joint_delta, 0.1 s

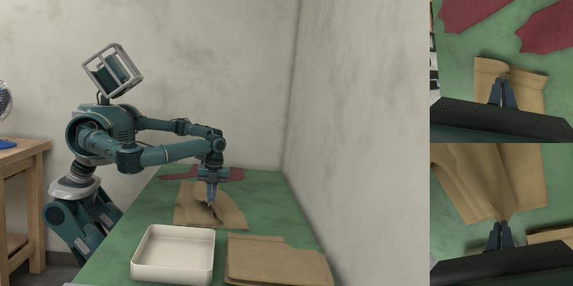R joints 85 48 -78 83 -94 98 -56, 529 -296 106, 0 0 -100, 100 0 0, 5. L joints 82 31 -82 86 96 -102 -34, 457 135 68, -27 0 -96, 96 -1 -27, 5. Torso joints 296. Base. Camera 559 -1478 551, -3 98 -20, 100 4 7

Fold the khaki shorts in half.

R480468489441491484475498 L489478496443502496465498 B500500500
